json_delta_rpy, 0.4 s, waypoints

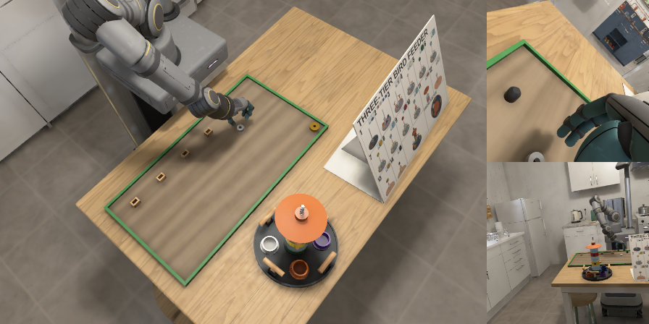R 337 42 63, 0 0 -100, 19 98 0, 30, tips 13 18 104, 20 61 105, 5 61 105. Base. Camera 811 -401 1001, -35 32 -88, 76 65 -7

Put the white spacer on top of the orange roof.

{"arm": {"position": {"x": 0.3, "y": -0.3, "z": -41.1}, "rotation": {"roll": -0.1, "pitch": 0.0, "yaw": -0.1}, "thumb": {"thumb_x": 0.1, "thumb_y": -0.3, "thumb_z": 0.1}, "index": {"index_x": 0.0, "index_y": 0.2, "index_z": 0.0}, "middle": {"middle_x": 0.1, "middle_y": 0.1, "middle_z": -0.7}}, "base": {"forward": -0.2, "left": -0.1, "turn_left": 0.0}}
